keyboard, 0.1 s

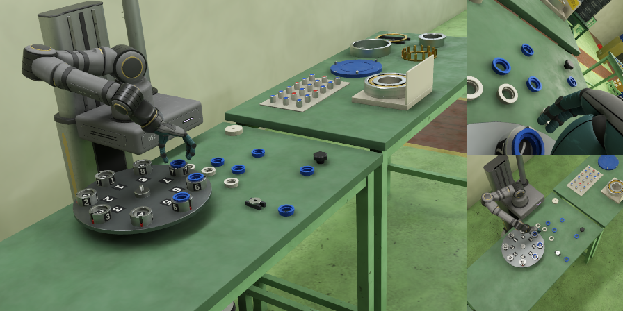R -216 685 1554, 0 100 0, 96 0 28, 48, tips 13 9 104, 20 69 105, 5 70 105. Base. Camera 783, -4 41 91, 100 9 0

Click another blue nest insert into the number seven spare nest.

> f1 x13 thumb 0 6 0 index 0 -6 0 middle 0 -5 0
